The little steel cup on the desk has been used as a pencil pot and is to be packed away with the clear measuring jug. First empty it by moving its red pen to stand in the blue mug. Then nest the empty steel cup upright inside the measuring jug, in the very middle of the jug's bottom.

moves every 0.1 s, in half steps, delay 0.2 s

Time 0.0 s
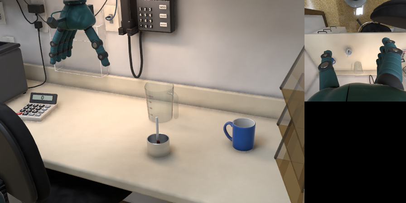C524 R449585522500600500411500545126t500424645i535574647m512574647r488574647l465574647

hold
R505504504500502500500t500503500i500496500m500496500r500496500l500496500
R510512510500504500500t500507500i500493500m500493500r500493500l500493500
R517522518500508500500t500510500i500491500m500491500r500491500l500491500
R523530524500510500500t500510499i500490499m500490499r500490499l500490499
R532538532500514500500t500509499i500490499m500490499r500490499l500490499
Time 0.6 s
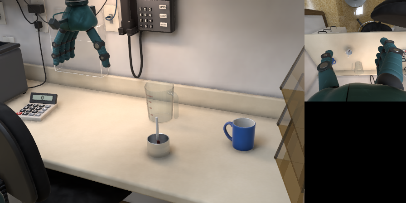C524 R450586523500600500412500547120t500429645i535568647m512568647r488568647l465568647

R539546540500516500500t500507500i500490500m500490500r500490500l500490500
R543552542500518500500t500507499i500490500m500490500r500490500l500490500
R544554544500518500500t500507499i500489500m500489500r500489500l500489500
R544554544502518499500t500508499i500489500m500489500r500489500l500489500
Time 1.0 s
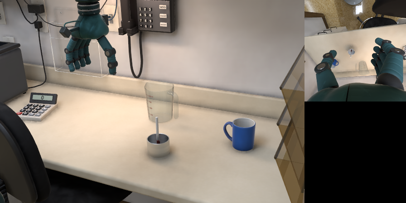C524 R457595530500600500417500556098t500439645i535555647m512555647r488555647l465555647

R545554546502518499500t500508500i500489500m500489500r500489500l500489500
R545552546502518499500t500509500i500489500m500489500r500489500l500489500
R544552544500518500500t500510500i500488500m500488500r500488500l500488500
R545554546500518500500t500511500i500488500m500488500r500488500l500488500
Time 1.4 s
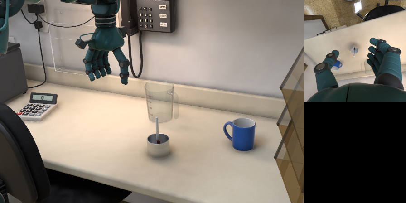C524 R467606539500600500425500566077t500446645i535542646m512542646r488542646l465542646

R545554546500518500500t500511500i500490500m500490500r500490500l500490500
R545554546502520499500t500511500i500495500m500495500r500495500l500495500
R544552544502520499500t500511500i500496500m500496500r500496500l500496500
R544554544502518499500t500511500
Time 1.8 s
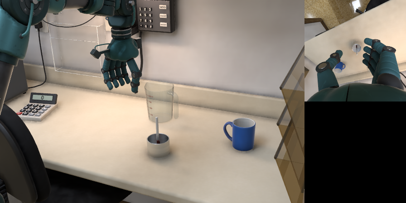C524 R476617548499600499434500575054t500456645i535529647m512529647r488529647l465529647

R545556546499518498500i500499500m500499500r500499500l500499500
R545554546499518498500t500508498i500496499m500496499r500496499l500496499
R545554546502518499500t500501500i500499500m500499500r500499500l500499500
R545552543502518499500t500503500i500501500m500501500r500501500l500501500
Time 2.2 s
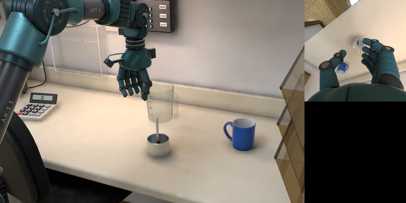C524 R485628557500600499445501584042t500466645i535526647m512526647r488526647l465526647

R543552542502518499500t500506499i500499500m500499500r500499500l500499500
R538548538500516500500t500516496i500495499m500495499r500495499l500495499
R532538532502514499500t500502500i500501500m500501500r500501500l500501500
R524530526502510499500
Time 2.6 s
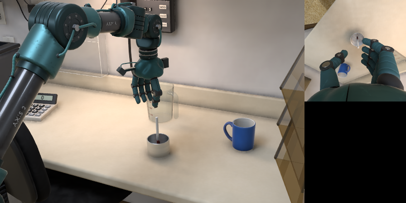C524 R494639566500600500456500590036t500471644i535525646m512525646r488525646l465525646

R516520516500508500500
R510512510
hold
R501502502502500499500
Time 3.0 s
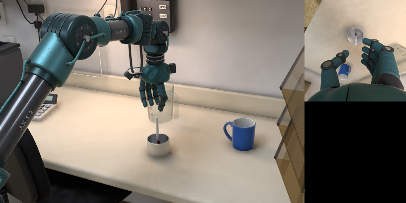C524 R499644571499600499463500593035t500473644i535526646m512526646r488526646l465526646

hold
R500500500
hold
hold
R500502500
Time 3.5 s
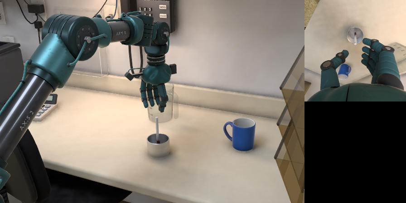C524 R499645571500600500463500593036t500472644i535526646m512526646r488526646l465526646

R500510500t500503500i500497500m500497500r500497500l500497500
R500520500t500504500i500496500m500496500r500496500l500496500
R500534500t500504500i500496500m500496500r500496500l500496500
R499544498t500504500i500496500m500496500r500496500l500496500
R499548498t500504500i500496500m500496500r500496500l500496500
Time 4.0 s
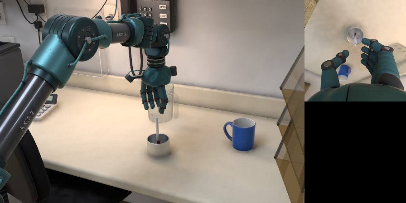C524 R499647571500600500463500593031t500474644i535523646m512523646r488523646l465523646

R500542500t500504500i500496500m500496500r500496500l500496500
R498534501t500504500i500496500m500496500r500496500l500496500
R498524501t500504500i500496500m500496500r500496500l500496500
Rt500504500i500496500m500496500r500496500l500496500
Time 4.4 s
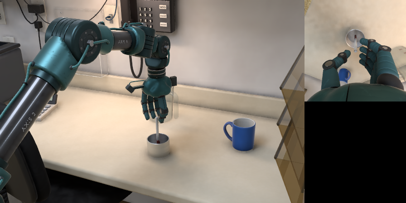C524 R499656571500600500463500593022t500478644i535519646m512519646r488519646l465519646

R500504500t500504500i500496500m500496500r500496500l500496500
Rt500504500i500496500m500496500r500496500l500496500
Rt500504500i500496500m500496500r500496500l500496500
Rt500504500i500496500m500496500r500496500l500496500
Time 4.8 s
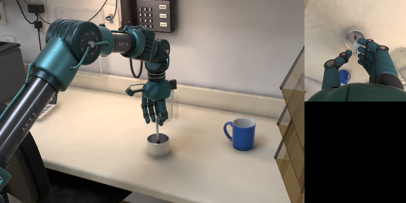C524 R499659571500600500463500593014t500482644i535514646m512514646r488514646l465514646

Rt500504500i500496500m500496500r500496500l500496500
Rt500504500i500496500m500496500r500496500l500496500
R502498499t500504500i500496500m500496500r500496500l500496500
R502486499t500499500i500496500m500501500r500496500l500496500
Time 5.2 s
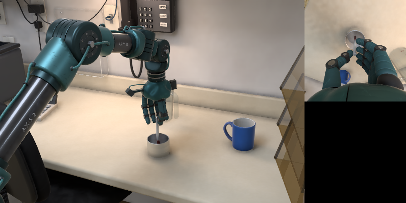C524 R499659571500600500463500593005t500486644i535510646m512510646r488510646l465510646

R500472500500498500500t500501500i500501500m500499500r500501500l500501500
R500452500t500504498i500500499m500497498r500500499l500500499
R502436499500496500500t500508497i500499499r500499499l500499499
R514418501500494500500t500508496m500496498
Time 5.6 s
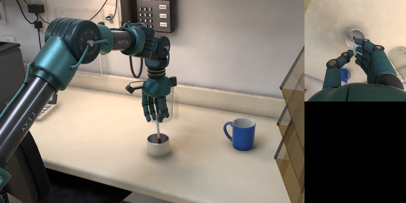C524 R499655571500600500462500593003t500487644i535507646m512510647r488507646l465507646

R526412501t500507497
R544426500507508496500i500499500m500494498r500499500l500499500
R560450500514522492500t500504499m500493498
R576478500518532492500
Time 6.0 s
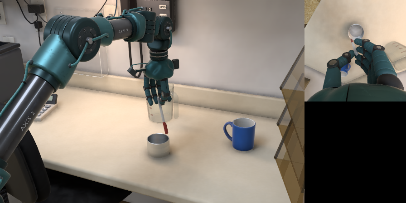C524 R503638571500600501460499592000t500491642i535506645m512510647r488506645l465506645

R586492502518534492500i500499500r500499500l500499500
R592500500520534491500t500505498m500492497
R594502499519532489500
R596500498519532489500
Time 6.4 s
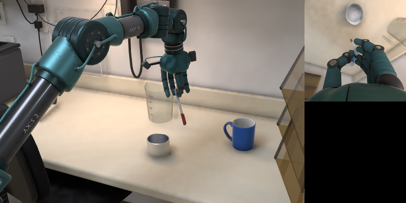C524 R519634571508599512481490598000t500490643i535505646m512510647r488505646l465505646

R595502501520534491500
R595500501520534491500
R595502501519532489500
R593502502519532489500
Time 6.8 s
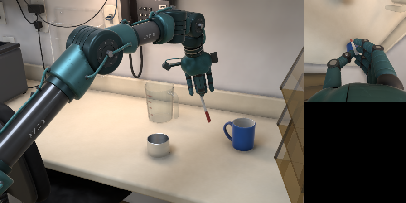C524 R538634571518596522503477597000t500491643i535505645m512510647r488505645l465505645

R586502502517530490500
R572502501516526491500
R558502501512522493500
R542500501509514495500
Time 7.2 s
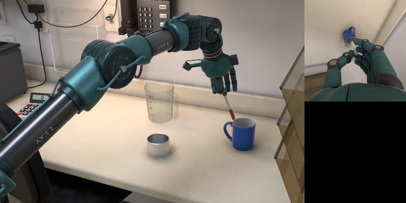C524 R557634571530591528522465591000t500491643i535505645m512510647r488505645l465505645

R527502503505510497500
R516498500
R505500501502502499500
hold
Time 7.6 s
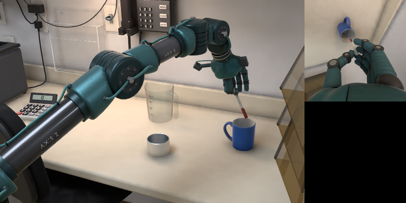C524 R565634571535589530530459586000t500491643i535505645m512510647r488505645l465505645

R500500500
Rt500504499i500499500m500491497r500499500l500499500
hold
hold
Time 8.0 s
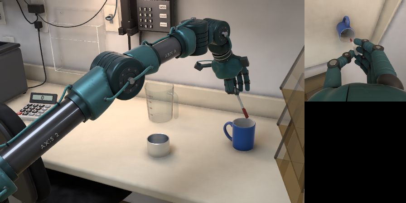C524 R565634571536588530530459586000t500491643i535504645m512510647r488504645l465504645

R500512500
R500526500t500506498m500491496
R500546500
R501558502
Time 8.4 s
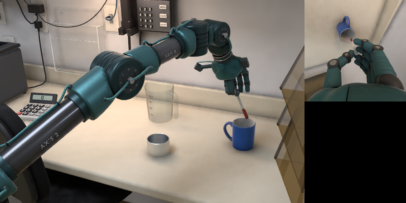C524 R565636571536588530530459586000t500490644i535504645m512509647r488504645l465504645

R501574502
R498578501
R498570501
R500556500
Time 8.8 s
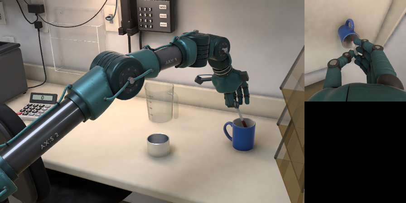C524 R565649571536588530530459586000t500490644i535504645m512509647r488504646l465504645

R500540500
R500526500
R500512500
R500506500
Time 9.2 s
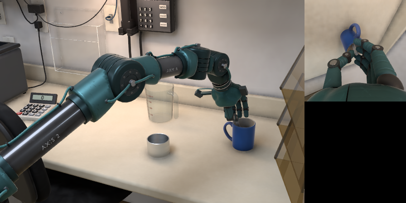C524 R565659571536588530530459586000t500490644i535504645m512509647r488504646l465504645

hold
hold
Rt500497499i500503500m500503500r500503500l500495498
Rt500491503m500505502
Ri500506502m500506502r500506502l500494497
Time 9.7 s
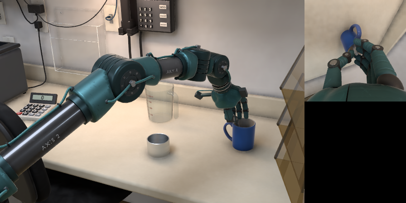C524 R565660571536588530530459586000t500490644i535504645m512510647r488504646l465503645

Rt500491502i500506502m500506502r500506502l500494497
Rt500491502i500506502m500506502r500506502l500494497
Rt500491502i500506502m500506502r500506502l500494497
Rt500491502i500506502m500507502r500506502l500494497
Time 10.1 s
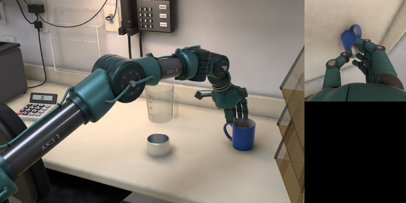C524 R565660571536588530530459586013t500482646i535510647m512517649r488510647l465496642

Rt500491502i500506502m500507502r500506502l500495497
Rt500491501i500506501m500507501r500506501l500495496
Rt500491501i500506502m500507501r500506502l500496497
Rt500490501i500507501m500507501r500507501l500497497
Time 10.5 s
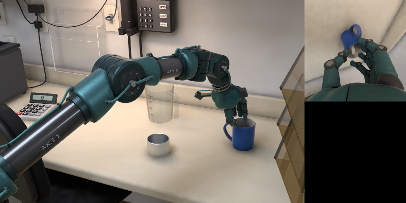C524 R565660571536588530530459586029t500473648i535517649m512525652r488517649l465490639

Rt500490500i500507501m500507500r500507501l500497497
Rt500490500i500507501m500507500r500507501
R500494500t500473497i500519502m500519500r500519502l500496495
R500480500t500474496i500519501m500519499r500519501l500497495
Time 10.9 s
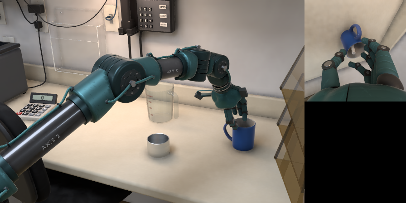C524 R565660571536588530530459586047t500464649i535525651m512533653r488525651l465486635

R500464500t500478496i500519500m500519498r500519500l500497495
R498448501499498498500i500519498m500519496r500519498l500498495
R491450500495494496500i500519497m500519495r500519497l500498495
R482464501488484491500i500519496m500516496r500519496l500498495
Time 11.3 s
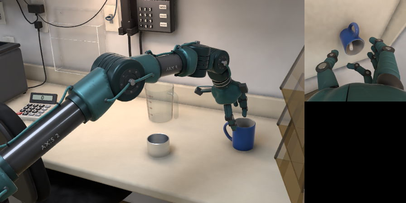C524 R565655571536588530529459586091t500441646i535546652m512554652r488546652l465482629

R478482501480478489500i500518495m500511497r500519495l500498495
R473494501476474486500i500514496r500519494l500498495
R471496502478474485500i500510497r500518493l500499495
R470496501477472483500i500507498r500517492l500499495
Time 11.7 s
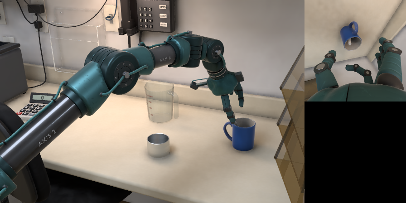C524 R562649571538589526517466593117t500436645i535569648m512573647r488570648l465479622

R472498500477472483500r500514493l500499495
R470498503478472485500l500499494
R470498501476474486500t500501500l500499495
R470500501476474486500r500502498l500500495
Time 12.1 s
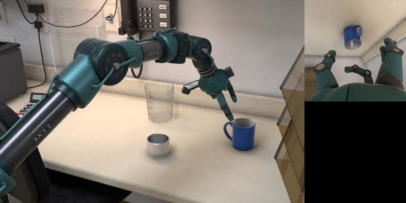C524 R556648571543588520494481598126t500436645i535578645m512574647r488591638l465478616

R470498501477474483500r500503497l500500494
R470496501477474483500r500505496l500500495
R470498501478474485500t500499500l500500494
R472498500478474485500r500506495l500500495
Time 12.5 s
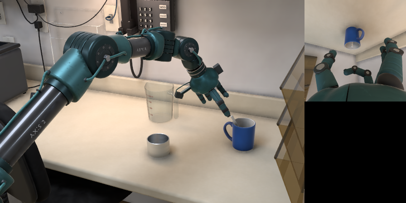C524 R550648572549586514475499597126t500438645i535578645m512574647r488592638l465477608

R470498501478474485500l500501495
R469500502475472484500l500501495
R469500502477472483500r500504497l500501495
R469502502478474485500
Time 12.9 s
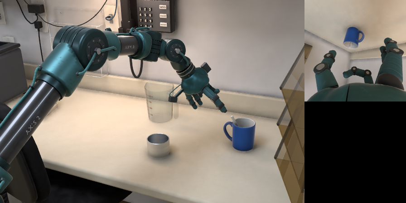C524 R544647572556582511457517589126t500437645i535578645m512574647r488594636l465478602

R466504501478474485500
R464504502478474485500r500500499
R463504500478474485500
R462508501478474485500r500497502
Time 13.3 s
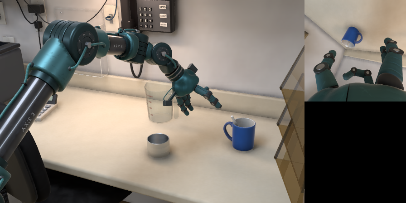C524 R538648572562578509444536575126t500437645i535578645m512574647r488598633l465478598

R462510498478474485500r500497503
R459510500478472485500
R459510500475472484500r500497502
R457512501475472484500r500500499
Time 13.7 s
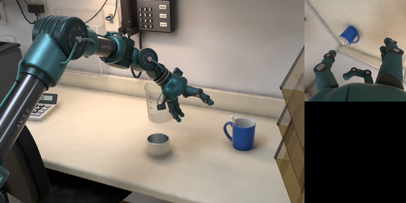C524 R530649572568572509436553556126t500437645i535578645m512574647r488595636l465478598

R459512500478474485500r500501499
R458512499479474487500r500500499
R456512500478474485500
R461512499479474484500
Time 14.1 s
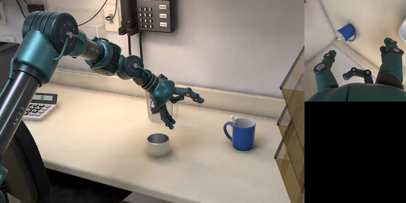C524 R522651573574567512434567533126t500437645i535578645m512574647r488594636l465478598

R466512501481478488500
R472510500485482490500
R477506499489486493500
R484504500493490495500
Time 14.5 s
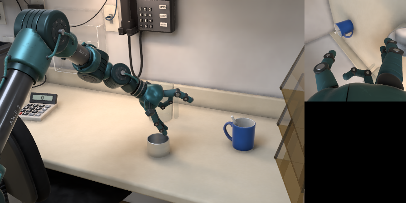C524 R514653573577562516437577511126t500436645i535578645m512574647r488592636l465478598

R491502500494496497500
R498502501497498499500
hold
hold
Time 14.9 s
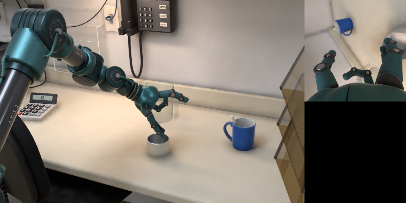C524 R511654573578560517439579503126t500436645i535578645m512574647r488592636l465478598

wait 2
R499510498
R499522498499500498500
R499530498
R498532501
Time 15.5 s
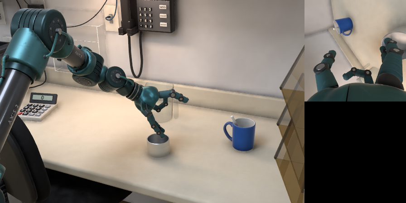C524 R511655573578560517439579503126t500436645i535578645m512574647r488592636l465478598

R500526500
R500520500
hold
hold
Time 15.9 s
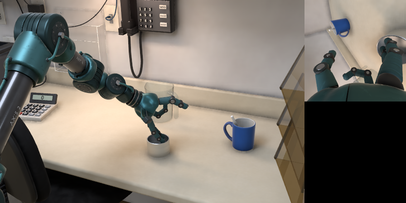C524 R511661573579559517439579503126t500436645i535578645m512574647r488592636l465478598

hold
R500502500
hold
hold
Ri500494502r500506497
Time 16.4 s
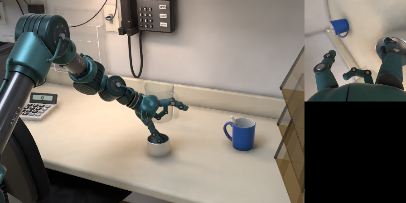C524 R511662573579559517439579503126t500436645i535578645m512574647r488592636l465478598

Rr500509494
Rr500509493
hold
Rr500506494
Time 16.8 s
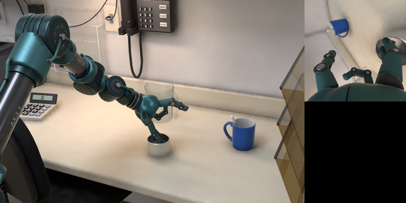C524 R511662573579559517439579503126t500436645i535573647m512574647r488600632l465478598

Ri500498500
Ri500497501r500506495
Ri500495501r500506494
Ri500494502r500505495
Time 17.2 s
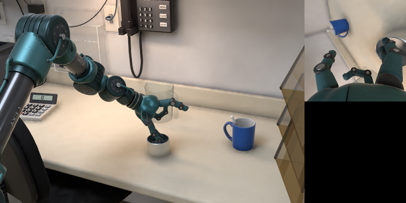C524 R511662573579559517439579503126t500437645i535574646m512574647r488602630l465478598

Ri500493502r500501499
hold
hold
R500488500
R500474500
